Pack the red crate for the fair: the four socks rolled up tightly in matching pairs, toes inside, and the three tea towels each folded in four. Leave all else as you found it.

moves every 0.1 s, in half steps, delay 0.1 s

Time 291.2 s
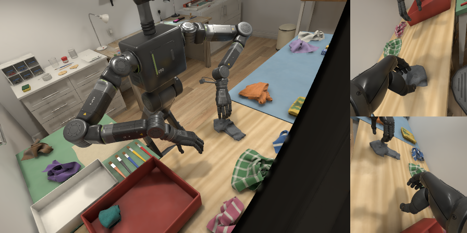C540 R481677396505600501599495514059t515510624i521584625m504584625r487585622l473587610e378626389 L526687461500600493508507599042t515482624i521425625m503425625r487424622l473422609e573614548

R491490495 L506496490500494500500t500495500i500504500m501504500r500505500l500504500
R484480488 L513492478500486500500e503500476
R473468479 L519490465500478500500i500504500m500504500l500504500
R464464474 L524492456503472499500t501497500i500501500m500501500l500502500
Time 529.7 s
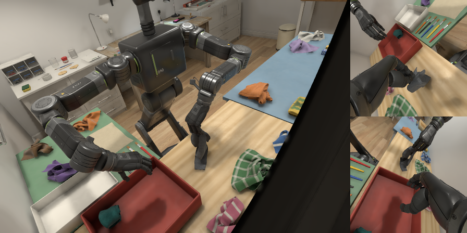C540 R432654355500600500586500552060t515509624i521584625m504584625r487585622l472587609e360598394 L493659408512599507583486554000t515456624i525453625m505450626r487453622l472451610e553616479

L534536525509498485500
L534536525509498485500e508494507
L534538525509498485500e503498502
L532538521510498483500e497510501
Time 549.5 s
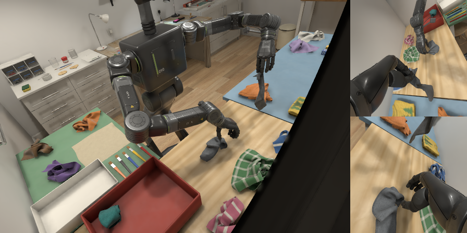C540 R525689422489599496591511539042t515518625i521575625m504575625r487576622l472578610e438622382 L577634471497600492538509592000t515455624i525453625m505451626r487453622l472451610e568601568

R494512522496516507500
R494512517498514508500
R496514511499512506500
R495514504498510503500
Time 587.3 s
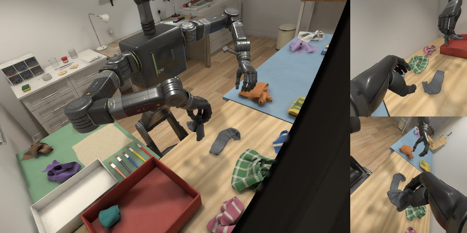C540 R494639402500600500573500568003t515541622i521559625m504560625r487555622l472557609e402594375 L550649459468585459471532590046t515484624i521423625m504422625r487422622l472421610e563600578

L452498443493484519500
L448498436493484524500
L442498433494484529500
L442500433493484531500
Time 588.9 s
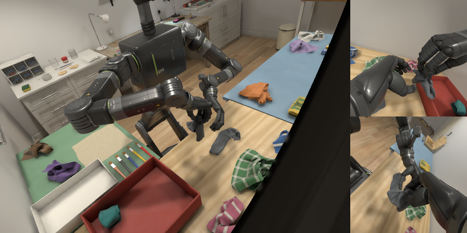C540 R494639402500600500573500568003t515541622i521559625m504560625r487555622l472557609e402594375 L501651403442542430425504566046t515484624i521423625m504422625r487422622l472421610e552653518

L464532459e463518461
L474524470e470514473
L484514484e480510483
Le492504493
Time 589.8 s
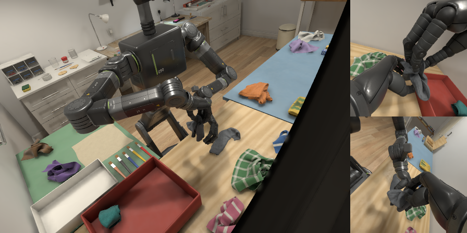C540 R494639402500600500573500568003t515541622i521559625m504560625r487555622l472557609e402594375 L494658394442542430425505565046t515484624i521423625m504422625r487422622l472421610e543658509

Lt501495500i500502500m500501500r500505500l500505500
Lt501484498i500507499m500503500r500505500
Lt500498500i500501500m500501500r500502500l500502500
Lt500491499i500506500m500504500r500504500l500504500
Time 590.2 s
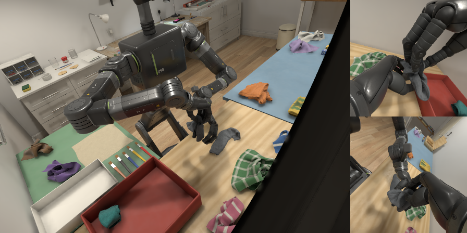C540 R494639402500600500573500568003t515541622i521559625m504560625r487555622l472557609e402594375 L494658394442542430425505565033t515474623i521428625m504424625r487427622l472425610e543658509

Lt500505501i500501500m500502500r500501500l500501500
Lt500499500m500501500r500503500l500503500
Lt500505501i500499500m500502500r500499500l500499500
Lt500500501i500502500m500503500r500502500l500502500
Lm500504500
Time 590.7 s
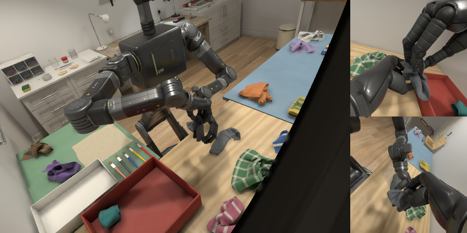C540 R494639402500600500573500568003t515541622i521559625m504560625r487555622l472557609e402594375 L494658394442542430425505565032t515475624i521429625m504427625r487430622l472428610e543658509

Lt500493499m500501500r500504500l500504500
Lt502480494i500509498m500504499r500504500l500504500
Lt503470489i500515496m500507498r500504500l500504500
Lt503472489i499515496m500508498
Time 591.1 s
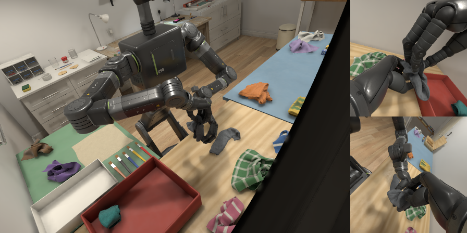C540 R494639402500600500573500568003t515541622i521559625m504560625r487555622l472557609e402594375 L494658394442542430425505565022t516469623i521433625m504430625r487433622l472431610e543658509

Li499511497m500507498r500503500l500503500
Lt502487494i499511497m500506499r500504500l500504500
Lt502487494i500513496m500505499r500504500l501504500
Lr500504500l501504500
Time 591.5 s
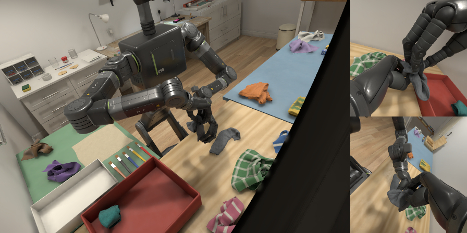C540 R494639402500600500573500568003t515541622i521559625m504560625r487555622l472557609e402594375 L494658394442542430425505565000t516452618i520440624m504439622r487437622l472435610e543658509

Lt502485493i500515495m501504499r500504500l500504500
Lm501504499
Lm500505499r500502500
Lt502484492i499516494m500505499r500502500l500502500
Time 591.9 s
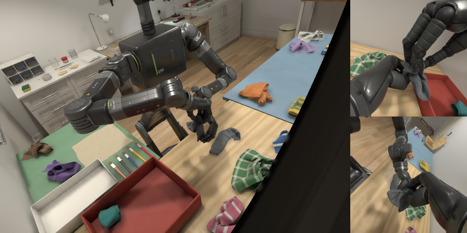C540 R494639402500600500573500568003t515541622i521559625m504560625r487555622l472557609e402594375 L494658394442542430425505565000t516451619i522440625m504441623r487442622l472440610e543658509

Li499517494r500502500
Lm500505499l500502500
Lt502483491m500505498r500502500
L501502503i497518493m500506498l500502500
L500508500t502482491r500502500
L499514497
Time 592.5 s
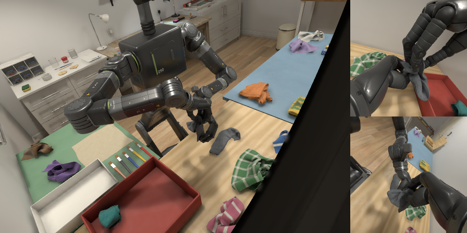C540 R494639402500600500573500568003t515541622i521559625m504560625r487555622l472557609e402594375 L494658394442542430425505565000t516451619i522440625m504444623r487445622l472442610e543658509

L499516497i499519493m501505498l500501500
L499518497t504482490i500520492r500501500
L499520497
L498520499t504481490m500506498l501501500
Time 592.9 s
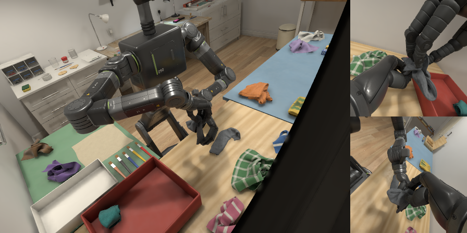C540 R494639402500600500573500568003t515541622i521559625m504560625r487555622l472557609e402594375 L493662393442542430425505566000t515450620i521440626m504444624r488446622l472444610e541660509

L499522502
L501520503m500506497r500501500
L501520503i497520492m501506497l500501500e497504505
L502522504t503481489e497504505
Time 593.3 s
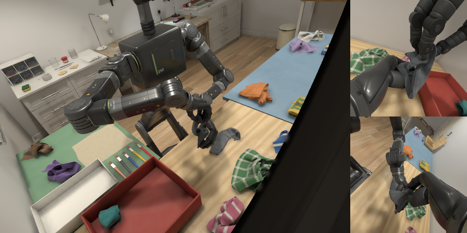C540 R494639402500600500573500568003t515541622i521559625m504560625r487555622l472557609e402594375 L493667392442542430425505566000t516450620i523441626m504445624r488447622l473445610e539662510

L501522503e494506506
L501522503e491508507
L501520503e491508507
L502518504e491506507
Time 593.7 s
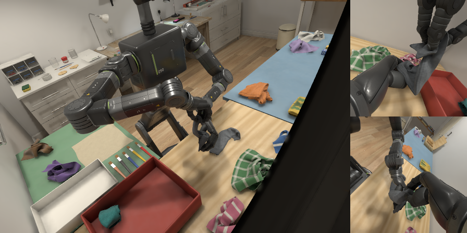C540 R494639402500600500573500568003t515541622i521559625m504560625r487555622l472557609e402594375 L493672392442542430425505566000t515450620i521440626m504445624r488447622l473446610e538663512

L502518504e494506506
L501512505
L500508504
L501502503
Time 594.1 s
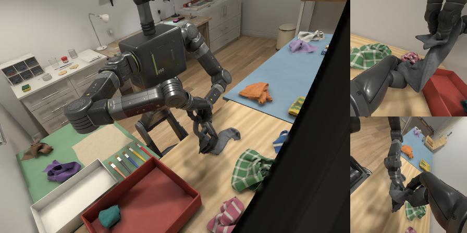C540 R494639402500600500573500568003t515541622i521559625m504560625r487555622l472557609e402595375 L494676393442542430425505566000t515450620i521440626m504445624r488447622l473446610e537664513

hold
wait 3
L502498504
L503498507
hold
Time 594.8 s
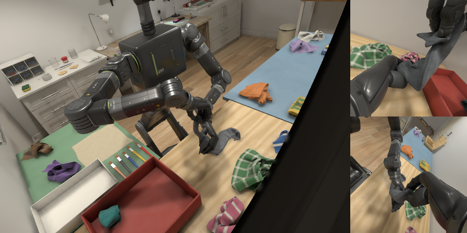C540 R494639402500600500573500568003t515541622i521559625m504560625r487555622l472557609e402594375 L494677393442542430425505566000t515450620i521440626m504445624r488447622l473446610e536665513

hold
hold
L502502504t504482490i498519492
L503508507t502493497i499513495m500502499r500498500l500498500
L503510507t501512503i500501499m500494501r500492500l500492500
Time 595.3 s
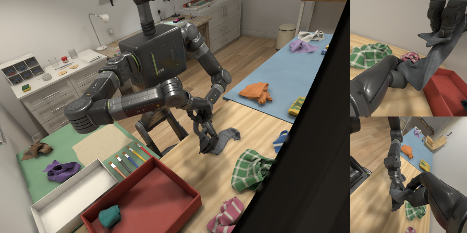C540 R494639402500600500573500568003t515541622i521559625m504560625r487555622l472557609e402594375 L494677393442542430425505566000t515450620i521440626m504445624r488447622l473446610e537665514

L504510505t501516504m500496501r500493500l500493500
L504508505t501523505i500494499m500490501r500492499l500493499
L504510505t500514503i500497500m500497501r500497500
L503508507t500510501i500493500m500493500r500493500l500492500
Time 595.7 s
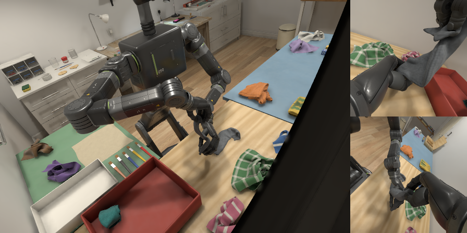C540 R494639402500600500573500568003t515541622i521559625m504560625r487555622l472557609e402594375 L495679394442542430425505566009t515464623i521440625m504440625r488440622l473438609e536665515

L503510507t500502500i500498500m500498500r500496500l500495500
L503510507t500506500i500493501m500493500r500491500l500491500
L504510505t500501500i500497500m500498500r500497500l500497500
L506508506t500506500i500493500m500493500r500493500l500493500
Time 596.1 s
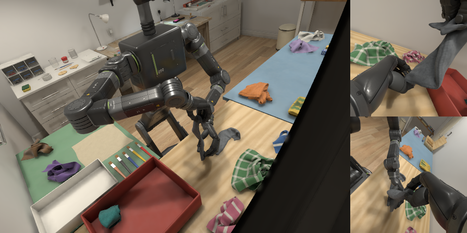C540 R494639402500600500573500568003t515541622i521559625m504560625r487555622l472557609e402594375 L495682395442542430425505566024t515473624i521434625m504434625r487434621l472431609e535666517

L507506509t500508500i500492500m500492500r500492500l500492500
L513496517l500493500
L522484530e528486524
L536472545r500499500e543478537
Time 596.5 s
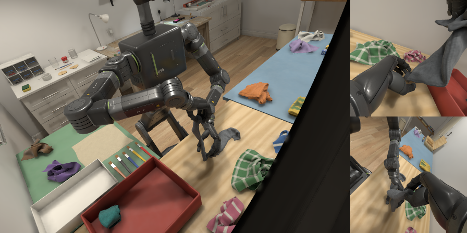C540 R494639402500600500573500568003t515541622i521559625m504560625r487555622l472557609e402594375 L497683396442542430425505566041t515481624i521425625m504425625r487424622l472422609e536666519

L546464556e550472549
L552460564e553466560
L553460567e554460565
L552462569502506489500
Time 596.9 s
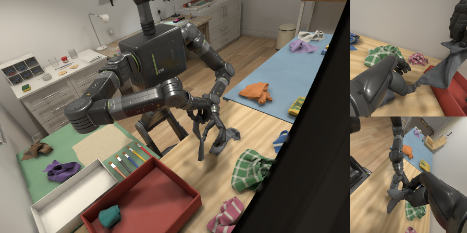C540 R494639402500600500573500568003t515541622i521559625m504560625r487555622l472557609e402594375 L506677407442543430424505565044t515483624i521424626m504423625r487423622l472421609e546661529

L550464568504512477500
L549464567506514471500
L546464567506516471500
L543466568506516471500e552406553
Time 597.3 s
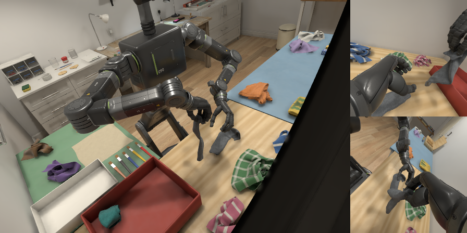C540 R494639402500600500573500568003t515541622i521559625m504560625r487555622l472557609e402594375 L517669422445552435430513570044t515483624i521424626m504423625r487423622l472421609e559647542

L543466568507516469500
L542468565507516469500
L541470567505518468500
L541474567505518468500
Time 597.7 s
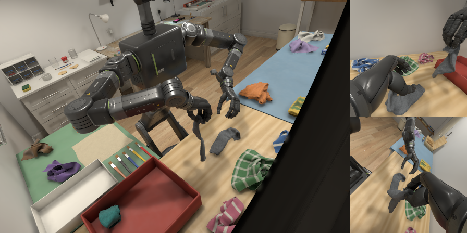C540 R494639402500600500573500568003t515541622i521559625m504560625r487555622l472557609e402594375 L527663436451567444442524578044t515483624i521424626m504423625r487423622l472421609e568628554

L541476567507516469500
L544480566507516469500
L543486564506516471500
L536490552506516478500
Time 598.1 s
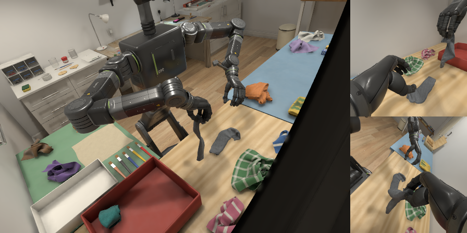C540 R494639402500600500573500568003t515541622i521559625m504560625r487555622l472557609e402594375 L536659451462579453459532586044t515483624i521424626m504423625r487423622l472421609e568610567

L529494541507514485500
L526494534507514488500
L527496533507514488500
L526494530506512490500
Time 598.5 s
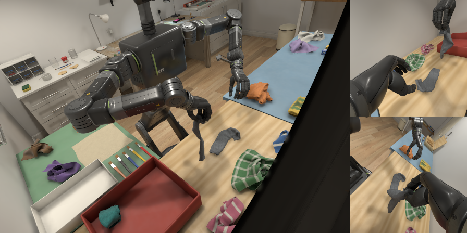C540 R494639402500600500573500568003t515541622i521559625m504560625r487555622l472557609e402594375 L544658461468586460472532591044t515483624i521424626m504423625r487423622l472421609e565601576

L524496531506512490500
L521496531506512490500
L524494533504514489500
L534492544508520484500
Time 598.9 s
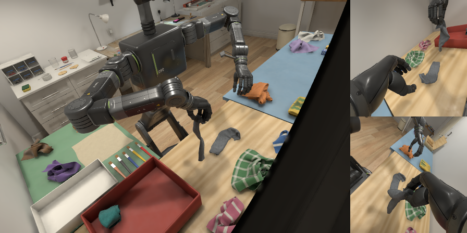C540 R494639402500600500573500568003t515541622i521559625m504560625r487555622l472557609e402594375 L550657468472590466482530594044t515483624i521424626m504423625r487423622l472421609e561598581

L545492557511524481500
L550492565512526479500
L552492564511526478500
L554494565511526478500
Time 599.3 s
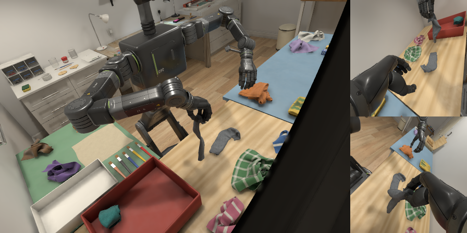C540 R494639402500600500573500568003t515541622i521559625m504560625r487555622l472557609e402594375 L559656480479595476501524597044t515483624i521424626m504423625r487423622l472421609e556598588

L553496562512526479500
L551496559512524479500
L546496551510522483500e491508507
L535498542508516486500
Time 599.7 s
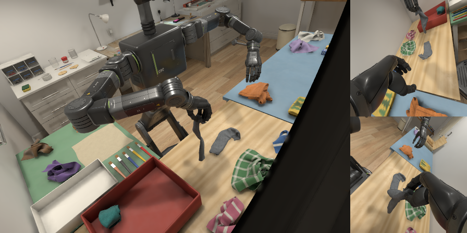C540 R494639402500600500573500568003t515541622i521559625m504560625r487555622l472557609e402594375 L571656494491599487522515596044t515483624i521424626m504423625r487423622l472421609e552599592

L525498529506512490500
L512498514
hold
L498500499503500499500
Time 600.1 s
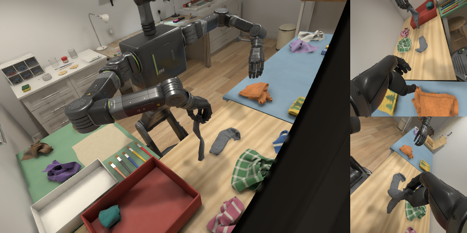C540 R494638402500600500573500568003t515541622i521559625m504560625r487555622l472557609e402595375 L577655501497600491532509594044t515483624i521424626m504423625r487423622l472421609e551600593

hold
hold
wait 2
L497498498
L496498495
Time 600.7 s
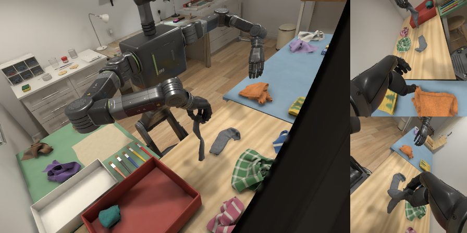C540 R494639402500600500573500568003t515541622i521559625m504560625r487555622l472557609e402595375 L577656501498600492532508594044t515483624i521424626m504423625r487423622l472421609e551600592

hold
hold
hold
R496506500501494498500
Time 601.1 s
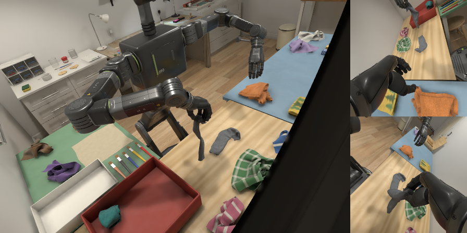C540 R494639402500600500573500568003t515541622i521559625m504560625r487555622l472557609e402595375 L577656500498600492532508594044t515483624i521424626m504423625r487423622l472421609e551600592

R495514501501488498500
R492522502500482500500
R492526502500476500500e510508499
R493530503500474500500 Le498500499
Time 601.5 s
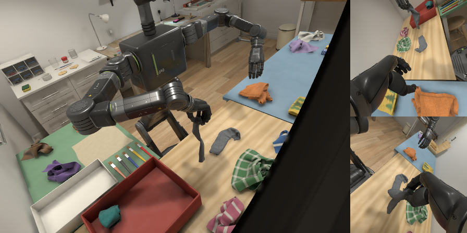C540 R493642403500600500566500575003t515541622i521559625m504560625r487555622l472557609e402597375 L577656500498600492532508594044t515483624i521424626m504423625r487423622l472421609e551600592

R495532504500472500500
R499536506501480503500
R508530507500490500500
R517530518
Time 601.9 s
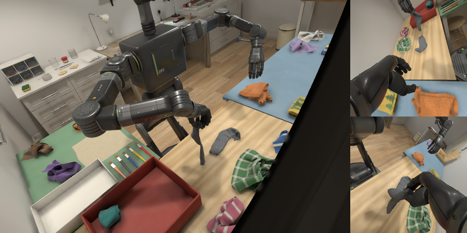C540 R493649404500600500553500585003t515541622i521559625m504559625r487554622l472557609e406600375 L577656500498600492532508594044t515483624i521424626m504423625r487423622l472421609e551600592

R527528525500498500500e533506499
R533528531
R534528532
R533530531500502500500
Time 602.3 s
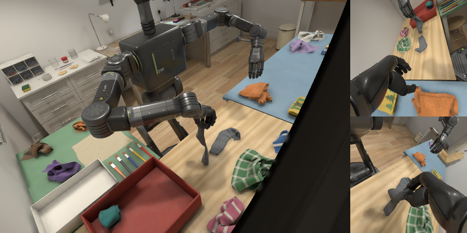C540 R499656410500600500551500586003t515541622i521559625m504559625r487554622l472557609e413602375 L577656500497600492532508594044t515483624i521424626m504423625r487423622l472421609e551599592

R530528527499504497500
R528528526499506497500
R527528525500506500500
R529528525500506500500e535508505
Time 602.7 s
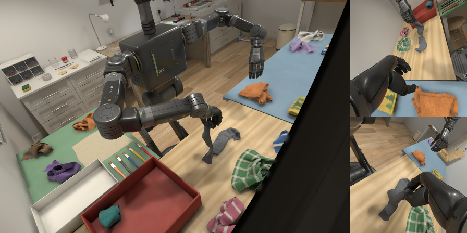C540 R506662416500600500554500584003t515541622i521559625m504559625r487554622l472557609e420605375 L577656500497600492532508594044t515483624i521424626m504423625r487423622l472421609e551599592

R529528525501506498500e532510505
R528526526501506498500e534508506
R528528526500508500500e531512507
R529528525498510499500e534514509
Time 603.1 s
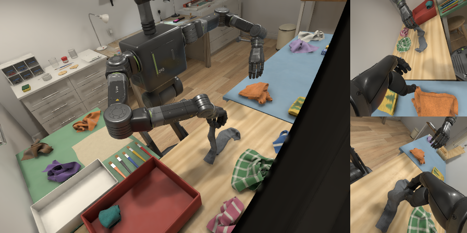C540 R512668421500600500558500582003t515541622i521559625m504559625r487554622l472557609e427608376 L577656500497600492532508594044t515483624i521424626m504423625r487423622l472421609e551599592

R530528523501510498500e532514510
R529528522501512498500
R529528522500514500500
R529528522500516500500
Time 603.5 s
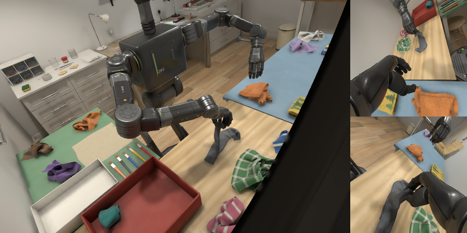C540 R519675427500600500564500576003t515541622i521559625m504559625r487554622l472557609e434610378 L577656500498600492532508594044t515483624i521424626m504423625r487423622l472421609e551599592

R530528523499516497500
R527526521499514497500
R525522517500512500500
R518518513500510500500
